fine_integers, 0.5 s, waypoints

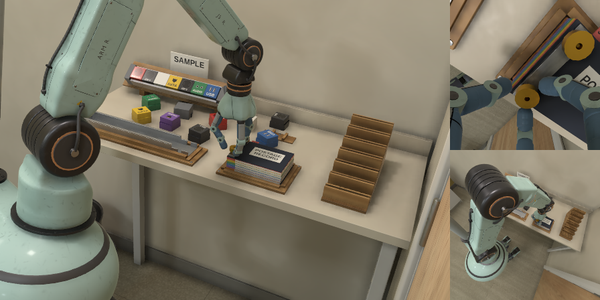R 398 -62 75, 0 0 -100, 50 -87 0, 32, tips 0 -24 146, 21 13 147, -21 12 147. Base. Camera -449 -803 698, 64 59 -49, 70 -71 7
39769,-6183,7462,-30349,-8081,-79,3244,0,-2387,14621,2126,1263,14665,-2082,1209,14683,0,0,0

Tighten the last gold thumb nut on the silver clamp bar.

39762,-6261,7460,-20528,-23811,16,3220,0,-2327,14617,2167,1318,14603,-2075,1194,14688,-5,4,1
